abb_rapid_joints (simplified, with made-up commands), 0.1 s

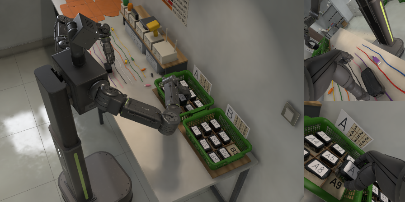R joints 63 52 -76 109 39 -72 72, 549 -209 958, 0 4 -100, 99 -17 -1, 41, tips 13 11 105, 17 65 106, 3 65 106, -10 65 102, -23 62 92. L joints 74 73 -101 80 -51 75 66, 404 398 900, -1 -3 -100, 30 95 -3, 81, tips 13 14 101, 17 -93 102, 3 -93 103, -11 -93 100, -24 -92 83. Torso joints 782. Base. Camera -399 -1187 2370, 41 55 -73, 81 -59 1
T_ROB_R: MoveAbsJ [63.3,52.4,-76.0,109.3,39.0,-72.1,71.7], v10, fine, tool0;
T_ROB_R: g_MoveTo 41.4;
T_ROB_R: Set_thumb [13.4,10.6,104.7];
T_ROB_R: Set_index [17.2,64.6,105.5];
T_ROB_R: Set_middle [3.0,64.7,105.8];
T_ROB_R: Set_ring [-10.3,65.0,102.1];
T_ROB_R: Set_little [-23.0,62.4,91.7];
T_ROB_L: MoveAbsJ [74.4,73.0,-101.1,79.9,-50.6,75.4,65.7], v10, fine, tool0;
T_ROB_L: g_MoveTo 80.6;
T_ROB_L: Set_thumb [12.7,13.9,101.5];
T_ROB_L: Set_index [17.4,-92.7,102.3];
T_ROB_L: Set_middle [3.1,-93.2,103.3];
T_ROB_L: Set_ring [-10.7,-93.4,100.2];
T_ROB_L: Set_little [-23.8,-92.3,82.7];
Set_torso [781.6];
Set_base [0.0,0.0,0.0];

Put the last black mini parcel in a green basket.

T_ROB_R: MoveAbsJ [63.5,52.2,-76.6,109.1,37.7,-73.3,71.2], v50, fine, tool0;
T_ROB_R: g_MoveTo 27.0;
T_ROB_R: Set_thumb [12.6,29.8,101.7];
T_ROB_R: Set_index [17.7,54.3,104.3];
T_ROB_R: Set_middle [3.9,57.7,104.1];
T_ROB_R: Set_ring [-10.8,63.2,101.5];
T_ROB_R: Set_little [-23.2,61.8,91.7];
T_ROB_L: MoveAbsJ [74.3,73.8,-101.1,79.6,-52.0,75.9,64.4], v100, fine, tool0;
T_ROB_L: Set_thumb [13.0,14.7,101.5];
T_ROB_L: Set_index [17.4,-93.2,102.6];
T_ROB_L: Set_middle [3.1,-93.3,103.3];
T_ROB_L: Set_little [-24.3,-92.3,82.6];
Set_base [-0.1,0.1,0.0];
